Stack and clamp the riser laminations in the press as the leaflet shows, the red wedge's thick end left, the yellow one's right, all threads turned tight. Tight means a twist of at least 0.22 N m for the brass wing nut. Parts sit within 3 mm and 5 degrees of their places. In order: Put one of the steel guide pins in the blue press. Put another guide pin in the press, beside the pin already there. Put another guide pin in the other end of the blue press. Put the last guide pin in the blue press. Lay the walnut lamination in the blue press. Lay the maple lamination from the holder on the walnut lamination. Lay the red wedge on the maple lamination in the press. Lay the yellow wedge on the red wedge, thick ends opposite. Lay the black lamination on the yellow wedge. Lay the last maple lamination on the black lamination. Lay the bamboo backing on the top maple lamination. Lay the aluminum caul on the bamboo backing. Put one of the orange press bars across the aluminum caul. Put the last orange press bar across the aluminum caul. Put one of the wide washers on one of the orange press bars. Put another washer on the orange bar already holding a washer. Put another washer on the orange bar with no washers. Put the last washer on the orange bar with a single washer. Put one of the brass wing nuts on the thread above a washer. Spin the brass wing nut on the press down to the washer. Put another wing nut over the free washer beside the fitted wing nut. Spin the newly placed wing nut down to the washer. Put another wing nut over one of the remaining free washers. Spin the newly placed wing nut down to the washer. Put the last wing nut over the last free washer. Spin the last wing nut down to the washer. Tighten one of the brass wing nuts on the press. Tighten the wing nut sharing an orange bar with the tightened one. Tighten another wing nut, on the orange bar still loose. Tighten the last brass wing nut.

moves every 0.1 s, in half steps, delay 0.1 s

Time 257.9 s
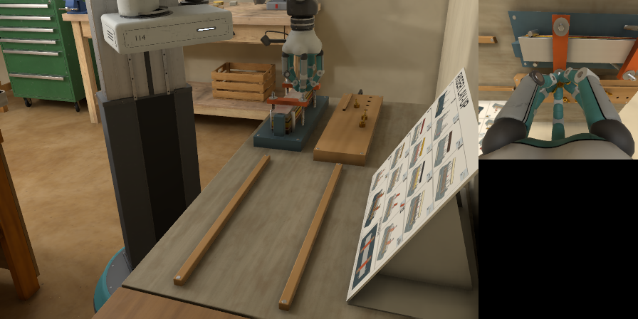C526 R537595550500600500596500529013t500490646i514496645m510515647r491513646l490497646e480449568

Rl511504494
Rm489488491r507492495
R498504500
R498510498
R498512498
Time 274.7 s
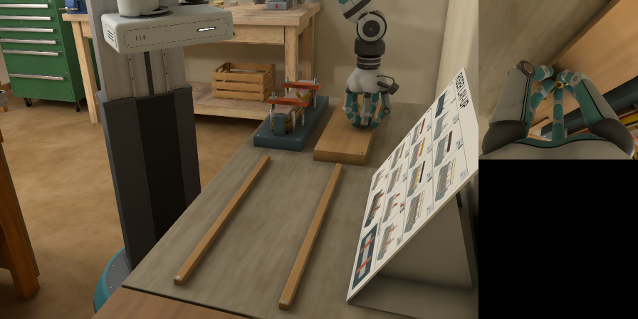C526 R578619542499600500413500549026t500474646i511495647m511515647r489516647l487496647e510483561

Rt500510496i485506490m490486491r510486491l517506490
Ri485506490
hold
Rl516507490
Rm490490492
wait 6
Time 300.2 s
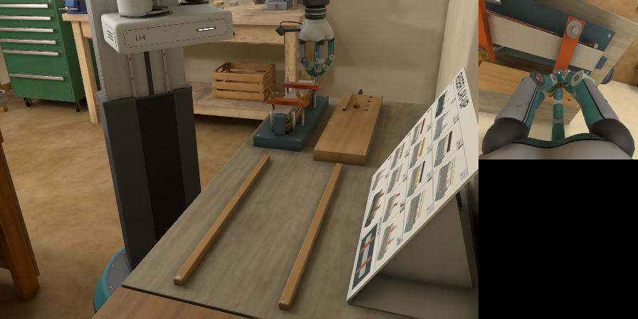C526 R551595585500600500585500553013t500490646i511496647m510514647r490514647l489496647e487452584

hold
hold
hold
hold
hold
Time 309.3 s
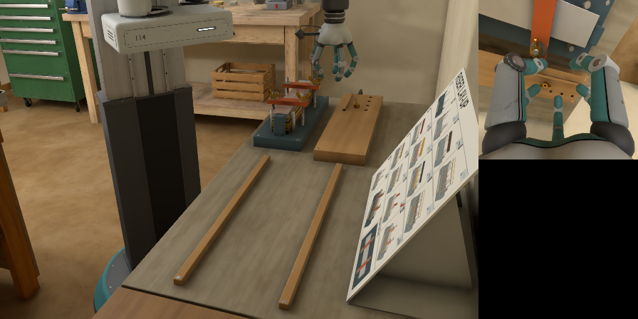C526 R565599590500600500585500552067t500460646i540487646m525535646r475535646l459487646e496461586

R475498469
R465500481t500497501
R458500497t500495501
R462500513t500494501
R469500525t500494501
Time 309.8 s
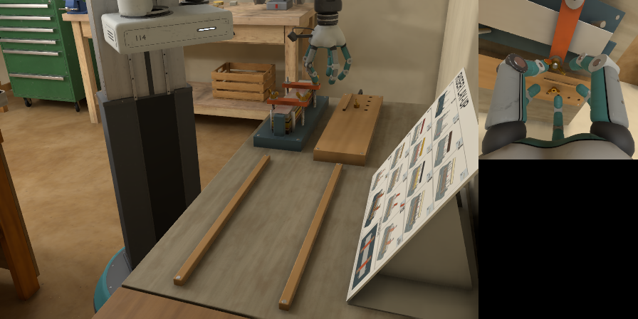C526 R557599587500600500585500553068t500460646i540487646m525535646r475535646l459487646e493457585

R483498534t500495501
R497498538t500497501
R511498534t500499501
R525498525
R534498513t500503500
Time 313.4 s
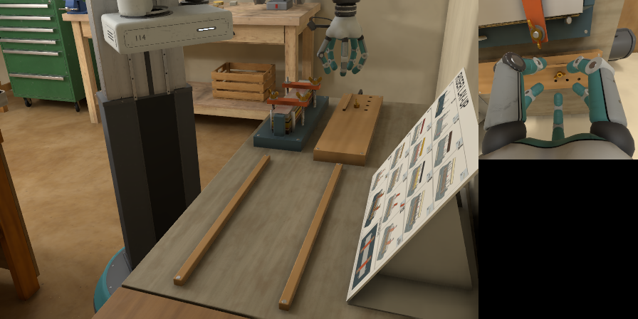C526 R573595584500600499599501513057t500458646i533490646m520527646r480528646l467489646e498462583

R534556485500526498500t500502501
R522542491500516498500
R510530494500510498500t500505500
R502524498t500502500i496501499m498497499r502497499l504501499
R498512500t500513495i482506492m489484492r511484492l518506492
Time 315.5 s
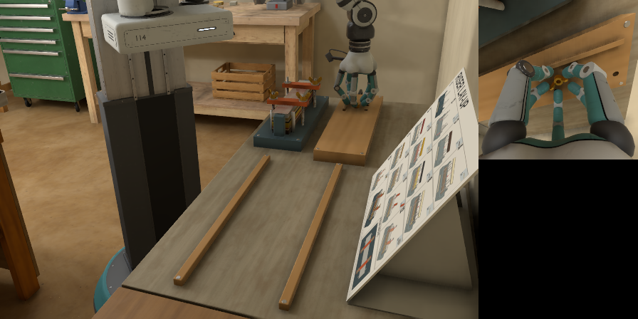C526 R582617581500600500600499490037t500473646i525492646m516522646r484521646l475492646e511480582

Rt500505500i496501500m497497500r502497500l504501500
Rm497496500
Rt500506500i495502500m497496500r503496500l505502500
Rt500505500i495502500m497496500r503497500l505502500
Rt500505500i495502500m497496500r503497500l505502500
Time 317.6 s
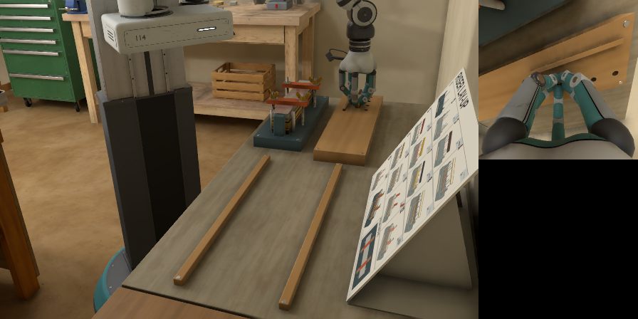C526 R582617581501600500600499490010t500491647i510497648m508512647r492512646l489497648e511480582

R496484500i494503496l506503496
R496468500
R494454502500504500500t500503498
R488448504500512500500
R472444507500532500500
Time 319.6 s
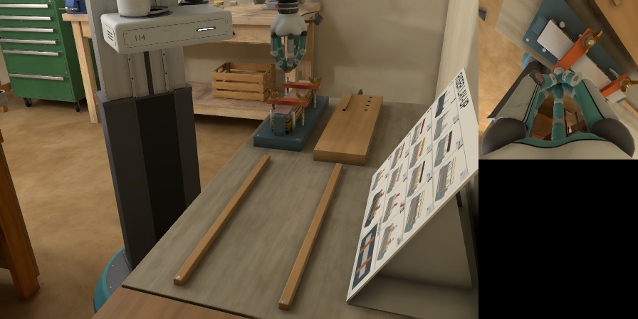C526 R532592594501600500443500418010t500490646i511497647m508513647r492512646l489497647e475445587

R498500498i496504497
hold
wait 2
Ri497504497
hold
hold
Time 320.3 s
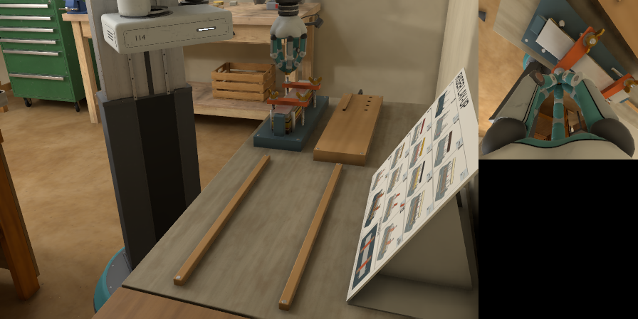C526 R532593594500600500442500419010t500491645i511497647m508513647r493512646l489497647e476445587

hold
Rl504503497
R500500498t500502499
hold
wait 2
R496504500
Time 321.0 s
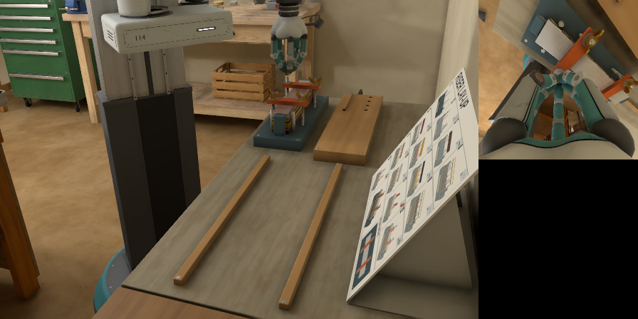C526 R533593594500600500442500419010t500491645i511497647m508513647r493512646l489497647e476445587

R496508498
R498510498
R498510498i497504498
R498506500
R498500500
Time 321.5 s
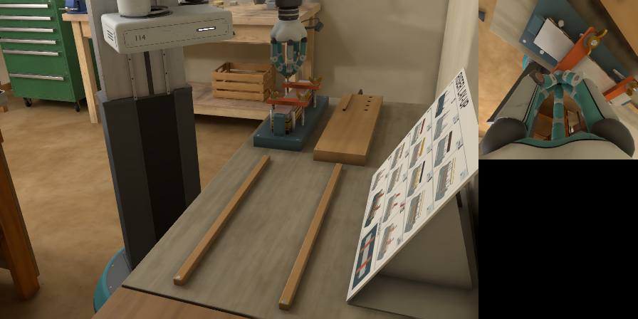C526 R532596593500600500442500419010t500491645i511497647m508513647r493512646l489497647e478446587

hold
hold
hold
R498504500
R498510500
R498510500
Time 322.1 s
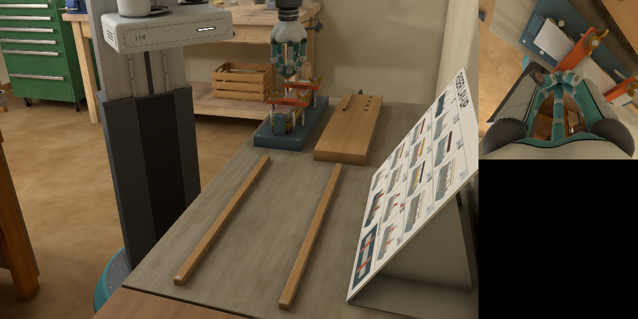C526 R532597593500600500442500419010t500491645i511497647m508513647r493512646l489497647e479447587

R498508500
R498506498
R498502498
Rl504504497
Rt500502498
hold
Rt500499499i499504498m499496498r500498499l501503498
Rt500486502i512499501m505506500r494507501l488499501
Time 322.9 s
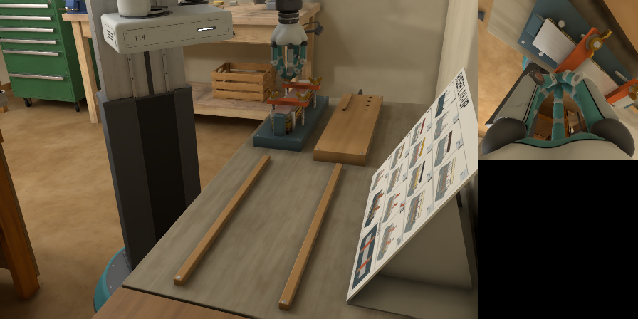C526 R532598593500600500442500419010t500490645i511497647m508512647r492512646l489497647e480448588

Rt500475501i527494501m514517500r486518501l473494501
Rt500467501i532492501m517521500r483522501l468493501
Ri527492499m514518500r486518500l472492499
Rt500488500i513495499l486495499
Ri504498499r497504500l496497499
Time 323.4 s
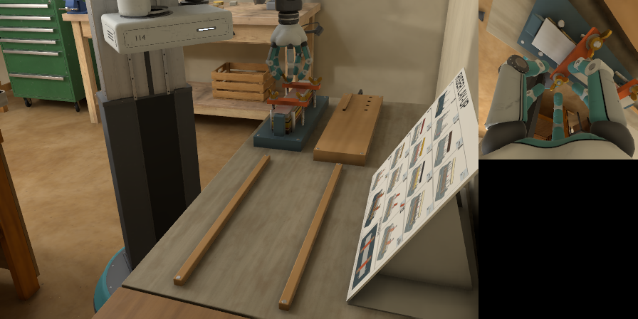C526 R532598593500600500442500419061t500459646i539490648m522530647r478530647l461490648e481448588

R498498500i499499500l501499500
Rt500501500
Rl502500500
R498498500i499499500
hold
Rt500501500i499499500l501499500
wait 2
R498496500
hold
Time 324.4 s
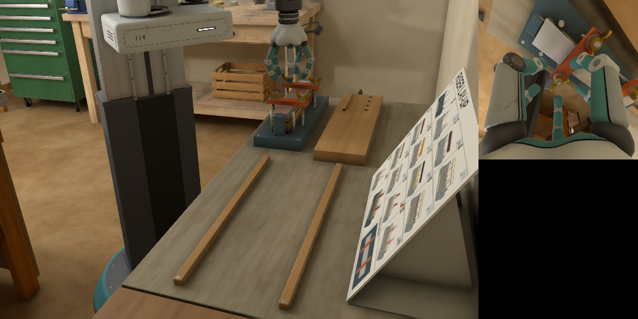C526 R532598593500600500442500419070t500457646i541487647m525535647r475534647l459487647e480448588

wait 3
R498498498
hold
R496498498
R494500496
R494500494
R492500492
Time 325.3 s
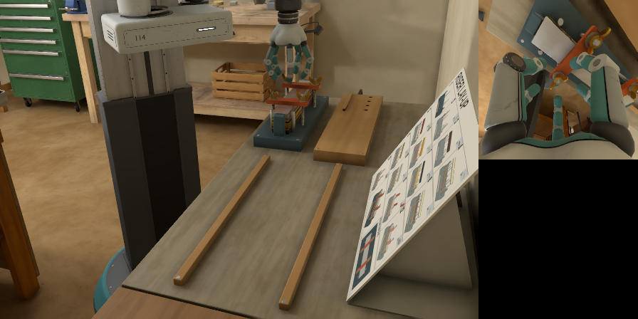C526 R532598593500600500442500419070t500457646i541487647m525535647r475534647l459487647e480448587

R492500490
R490500490
R490500490
R490500490
R492500490
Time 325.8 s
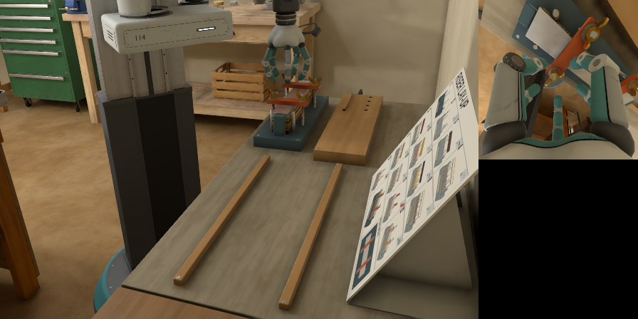C526 R530599590500600500442500419070t500457646i541487647m525535647r475534647l459487647e479447586

R492498490
R498498486
R509500476
R509500468
R499498462
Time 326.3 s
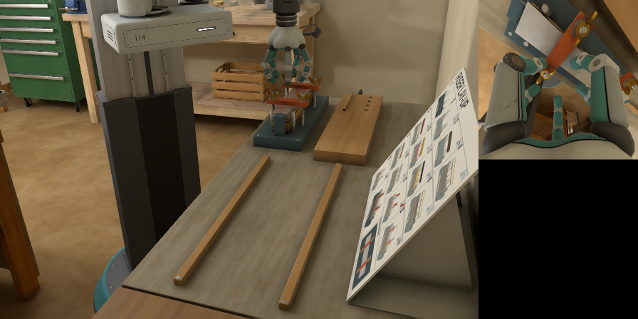C526 R531599585500600500442500419070t500457646i541487647m525535647r475534647l459487647e480447583

R483498465
R471500475
R464500487
R460500501t500503500
R463500517t500504500
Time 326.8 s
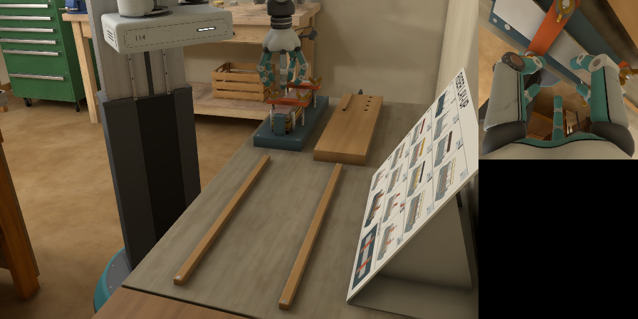C526 R524599579500600500441500419071t500455647i541487647m525535647r475534647l459487647e477445581

R471498529
R485498538500498500500t500503499
R503500540
R519500533t500498500
R531500521t500496501
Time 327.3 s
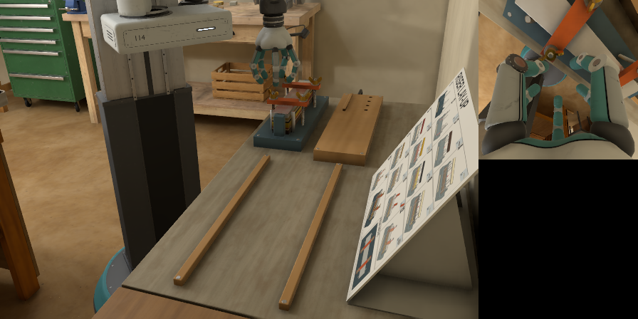C526 R523599588500600500442500419066t500462645i541487647m525535647r475534647l459487647e476445585

R536500505t500494501
R534498489t500494501
R529498475t500495501
R517498466t500497501
R499500462
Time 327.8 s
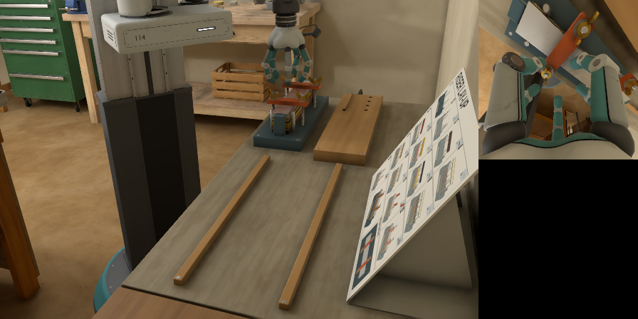C526 R531599586500600500442500418071t500455647i541487647m525535647r475534647l459487647e480447584

R483500463
R471500473t500503500
R462500487t500504499
R460500501t500505499
R461500517t500506499
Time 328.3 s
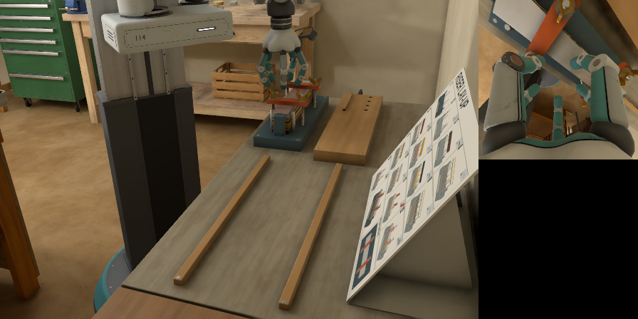C526 R525599579501600500442501419072t500453647i541487647m525535647r475534647l459487647e478446581

R471498529t500506499
R485498538
R503500538
R519500533t500498501
R529500523t500496501
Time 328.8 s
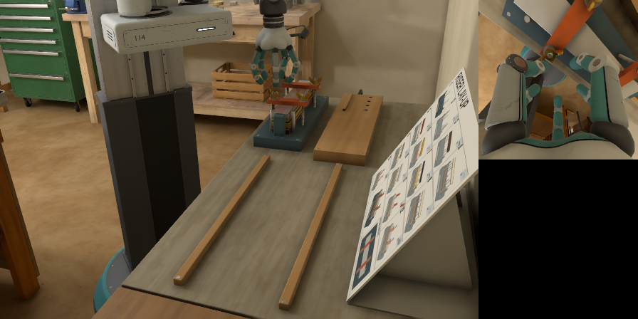C526 R522599587500600500442500419066t500463645i541487647m525535647r475534647l459487647e476445584

R536500507t500494501
R534498491t500494501
R529498475t500494501
R517498464
R501500460
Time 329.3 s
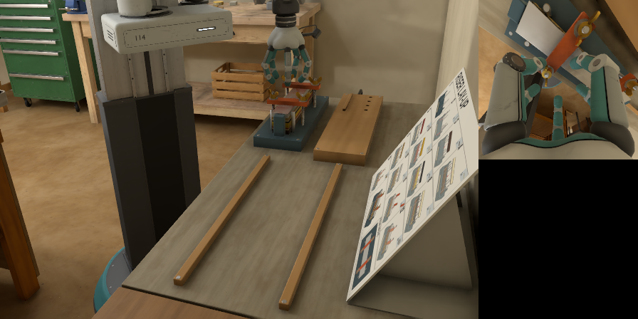C526 R531599585500600500442500418072t500454647i541487647m525535647r475534647l459487647e480448583

R485500466
R471500473t500503500
R462498485t500504499
R458498501t500505499
R463500517t500506499
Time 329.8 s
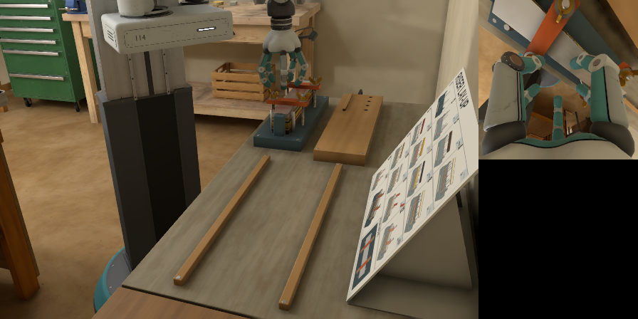C526 R525599579501600500442501419072t500453647i541487647m525535647r475534647l459487647e478446581

R471500529t500506499
R485500538t500504499
R501500540t500501500
R517500533t500498501
R531500521t500496501
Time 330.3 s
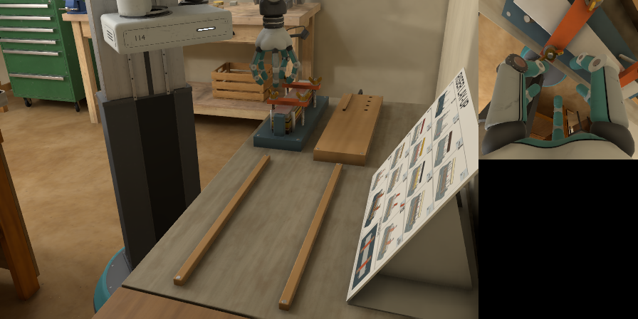C526 R522599587500600500442500419066t500463645i541487647m525535647r475534647l459487647e476445584

R538498507t500494502
R536498491t500494501
R527498483t500495501
R512498488t500496501
Rt500498500
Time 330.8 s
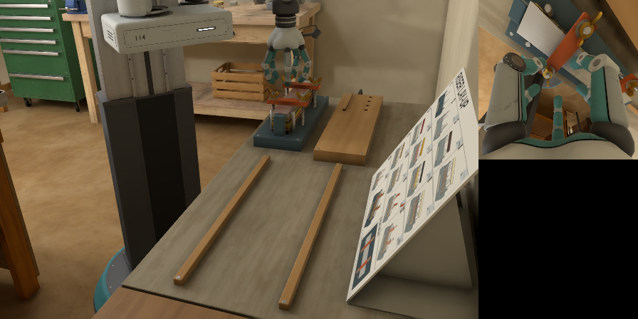C526 R530599587500600500442500418070t500456647i541487647m525535647r475534647l459487647e480448585

hold
Rt500501500
R498500492t500502500
R501500476t500503500
R497500466t500504499
R485500464
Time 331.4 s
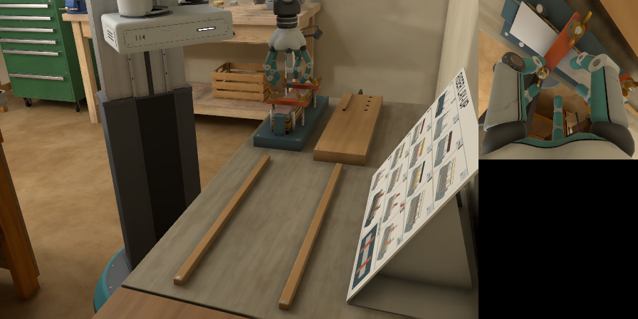C526 R531600583500600500442500419071t500454647i541487647m525535647r475534647l459487647e481448582

R473498471t500504499
R464498485t500505499
R460500501
R461500517t500506499
R471500529
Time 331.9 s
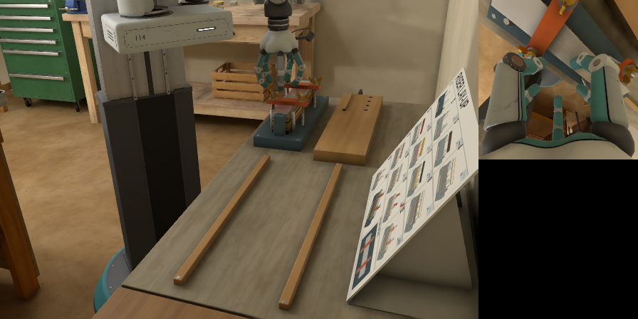C526 R523600580501600500442501419069t500458646i541487647m525535647r475534647l459487647e477445581

R485500538
R501498538t500499500
R515500534t500496501
R529500525t500493501
R538500511t500490502
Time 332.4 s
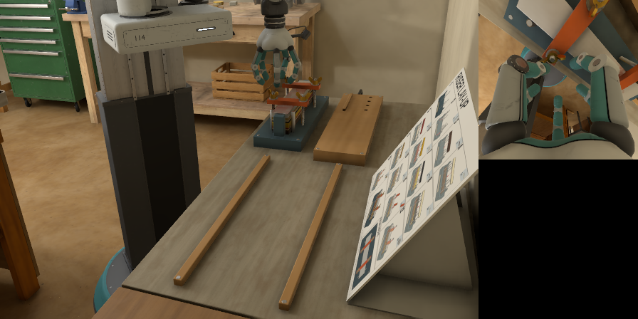C526 R523600588500600500442500419064t500466644i541487647m525535647r475534647l459487647e477446585

R534500503t500488503
R524498501t500486503
Rt500490502
hold
Rt500501500
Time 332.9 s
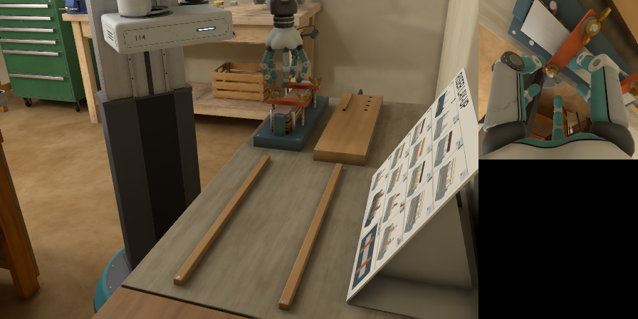C526 R529600589500600500442500418073t500452647i541487647m525535647r475534647l459487647e480447585

Rt500505500
R498486500
R500470498500498500500
R520466491500484500500t500503499
R549470481500466500500
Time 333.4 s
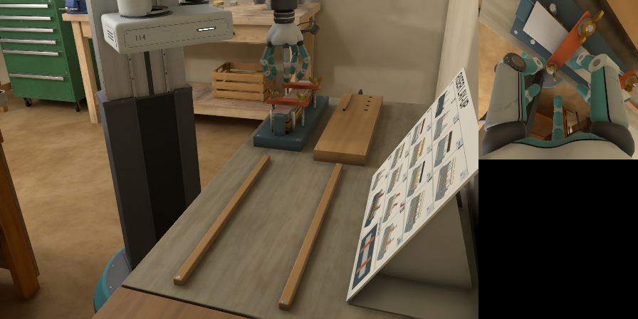C526 R529596588500600500444500417070t500456647i541487647m525535647r475534647l459487647e477446585

R571482474500452500500
R579494470500446500500
R569500472500452500500
R551502480500464498500
R528512489500478498500
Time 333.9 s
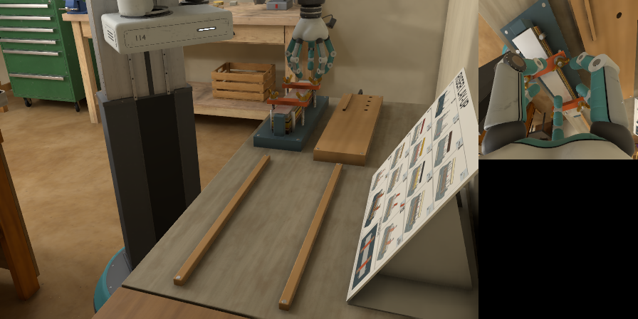C526 R548593582500600500483500401069t500458646i541487647m525535647r475534647l459487647e484450582

R510524494498490498500
R502526498
R500522500500500500500
R510512494
R522504485
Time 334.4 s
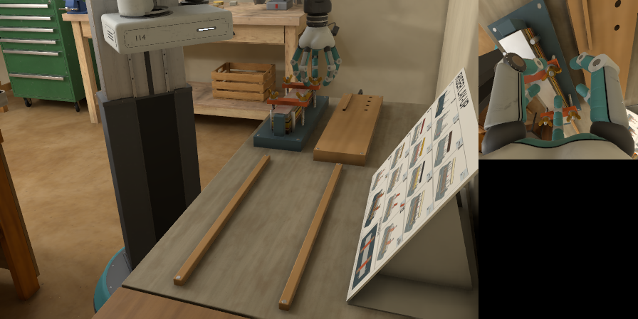C526 R551599580500600500491500400069t500458646i541487647m525535647r475534647l459487647e489454581

R523498475
R513498468
R497498466
R483498467
R471500475
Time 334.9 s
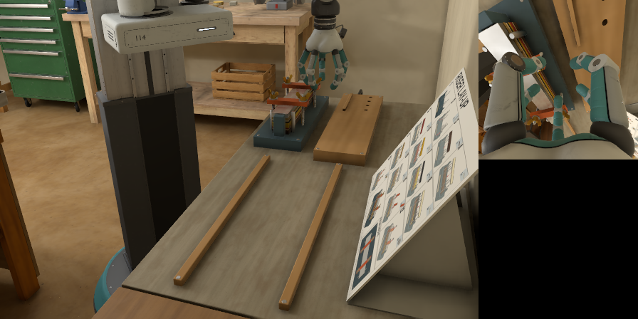C526 R554599572500600500490500400071t500454647i541487647m525535647r475534647l459487647e491456577

R462500485
R460500499t500505499
R460500513
R463500527t500505500
R477500535
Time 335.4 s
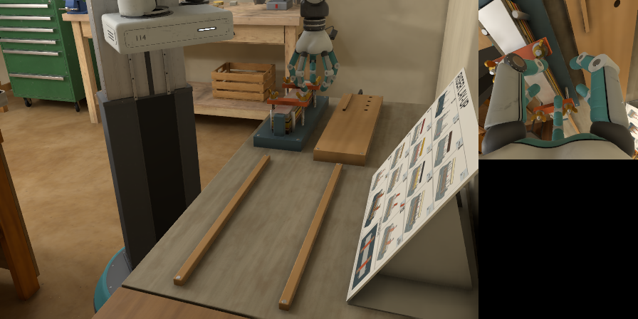C526 R547599572501600500489500401067t500461645i541487647m525535647r475534647l459487647e488453577

R495500540t500497501
R511500538t500493502
R525500531t500490502
R531500519t500488502
R538500503t500488502
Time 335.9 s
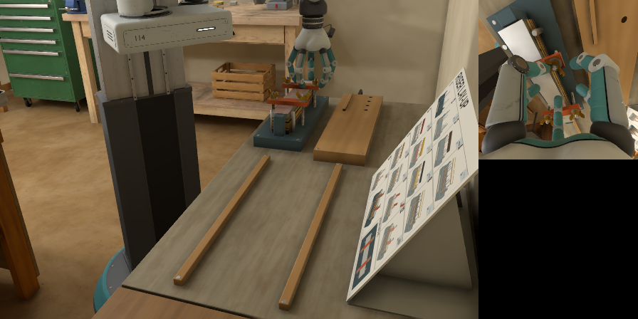C526 R550600580500600500491500400067t500461646i541487647m525535647r475534647l459487647e490454581

R534498489t500491502
R522498487t500495501
R506498494t500501500
hold
Rt500505499
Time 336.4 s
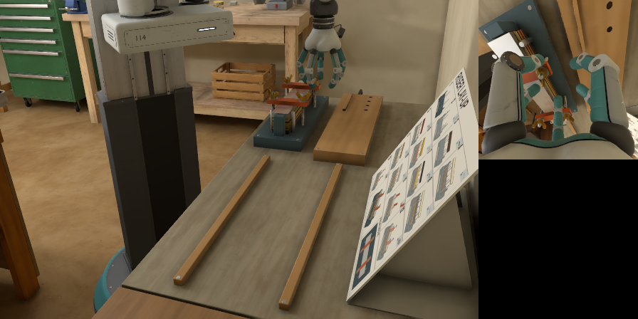C526 R555600578500600500491500400073t500452648i541487647m525535647r475534647l459487647e492456580

Rt500505499
Rt500506499
R498492500t500505499
R496478500500498500500t500505499
R496468500500478500500
R496472504500442500500
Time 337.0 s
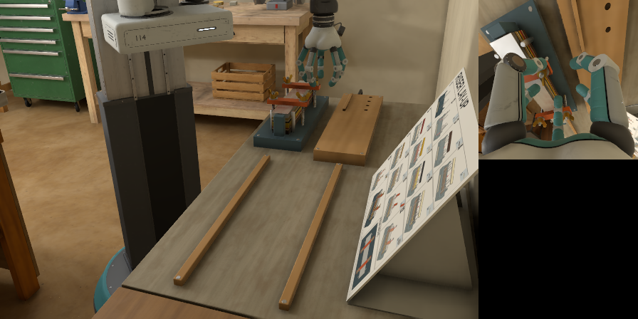C526 R555598578500600500491500400069t500458646i541487647m525535647r475534647l459487647e491455580

R496482506500414500500t500503500i496501500m498497500r502497500l503501500
R496488506500400500500t500505501i493502500m496495500r504495500l506502500
R494492506500396500500t500508501i490503500m494492500r506492500l509503500
R494496506500394500500t500504500i494502500m497496500r503496500l510503500
R494496506500394500500t500505500i494502500m497496500r503496500l505502500
